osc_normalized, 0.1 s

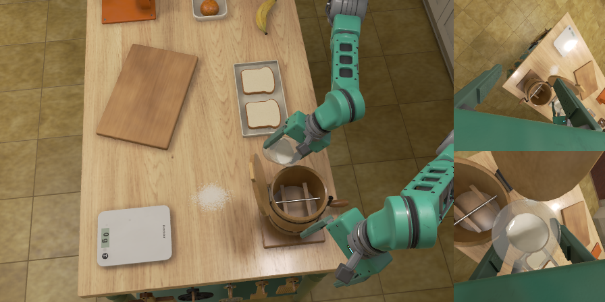R 406 -147 247, 43 -37 -82, 31 -80 52, 77. L 624 108 456, 27 -29 -92, -26 -94 22, 104. Base. Camera 905 112 1402, -32 -29 -90, -64 76 -2

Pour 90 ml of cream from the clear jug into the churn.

[0.006, 0.014, 0.013, -0.068, 0.021, -0.001, -0.29, 0.000, 0.000, 0.000, 0.000, 0.000, 0.000, -1.00, 0.000, 0.000, 0.000]
